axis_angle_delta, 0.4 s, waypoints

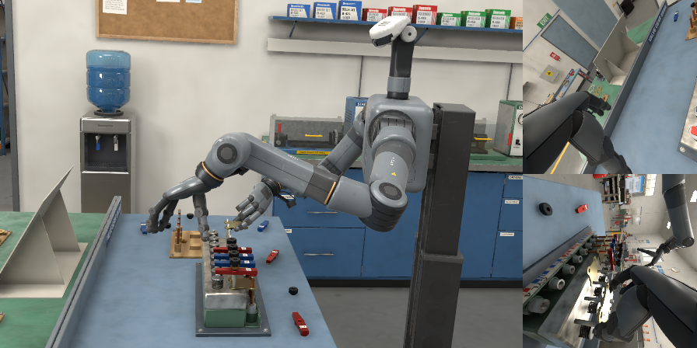R 479 129 167, 74 18 -64, -14 98 12, 37, tips 17 9 124, 27 81 125, 6 45 64, -14 43 56. L 542 540 269, 5 16 -99, -96 26 -1, 96, tips 17 13 122, 29 -106 123, 6 -107 125, -18 -107 121. Base. Camera 223 1826 719, 11 -97 -23, -99 -13 5

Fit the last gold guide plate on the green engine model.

right position: 0.0 0.0 -3.8; gripper: 2.2; thumb: 0.3 2.1 -0.2; index: -0.1 -2.0 -0.3; middle: 0.0 0.0 0.0; ring: 0.0 0.0 0.0
left position: 0.0 0.0 0.0
base: 0.0 0.0 0.0
